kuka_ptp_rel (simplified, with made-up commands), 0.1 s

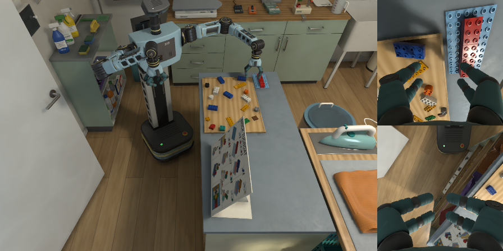R joints 110 47 -79 105 111 -110 -27, 414 -178 1146, 0 0 -100, 0 100 0, 19, tips 19 -18 109, 19 17 109, -19 17 109, -19 -17 109. L joints 106 89 -111 85 -83 79 48, 436 538 933, 13 -9 -99, 61 79 1, 72, tips 18 44 131, 19 -44 131, -19 -44 131, -19 43 131. Torso joints 686. Base. Camera 1472 -561 2037, -58 32 -75, 50 86 -3

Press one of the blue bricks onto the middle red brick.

R: PTP_REL {A1 -0.03, A2 -0.06, A3 -0.03, A4 -0.11, A5 -0.04, A6 0.01, A7 -0.06}
R: GRIP(19.0)
L: PTP_REL {A1 -0.32, A2 3.40, A3 0.27, A4 3.52, A5 0.69, A6 -0.93, A7 -1.45}
L: GRIP(72.3)
